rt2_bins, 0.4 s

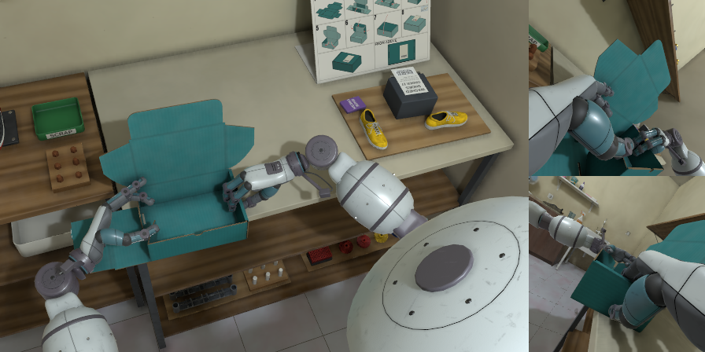R 708 6 840, 5 52 -85, 8 85 52, 13, tips 21 43 152, 30 76 154, 6 75 154. L 710 234 890, -9 -100 -3, -98 9 -18, 83, tips 30 -22 153, 33 -148 145, 9 -102 155. Base. Camera -12 283 1995, 54 -26 -80, -35 -94 7

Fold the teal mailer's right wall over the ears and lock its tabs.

0 128 127 122 157 126 127 251 129 127 128 127 130 128 128 130 128 128 128 128 128 128 128 71 128 128 128 128 128 128 128 128 128 128 128 128
